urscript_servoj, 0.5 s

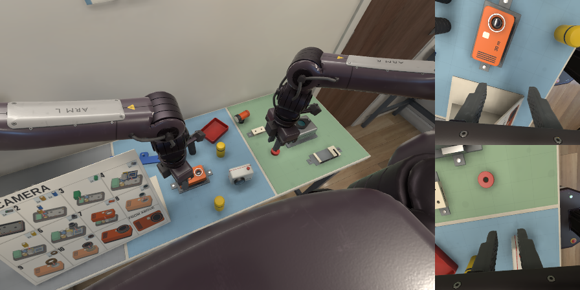R joints 96 82 -111 119 -76 -7 44, 362 -360 166, 0 0 -100, -99 13 0, 25. L joints 97 3 -113 98 -70 4 -74, 386 -29 153, -1 6 -100, -98 -21 -1, 54. Torso joints 873. Base. Camera 119 -33 718, 49 -23 -84, -43 -90 0
servoj([1.6682, 1.4243, -1.9288, 2.0763, -1.3351, -0.1169, 0.7683]) # right
rq_move(196) # right
servoj([1.6880, 0.0480, -1.9704, 1.7018, -1.2191, 0.0718, -1.2897]) # left
rq_move(131) # left
set_torso([0.873])
set_base([0.000, 0.000, 0.0000])

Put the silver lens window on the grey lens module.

servoj([1.6680, 1.4226, -1.9294, 2.0747, -1.3348, -0.1172, 0.7686]) # right
servoj([2.0529, 0.3194, -2.0104, 2.1198, -1.2209, 0.3522, -0.8324]) # left
rq_move(157) # left
set_base([0.000, 0.000, -0.0002])
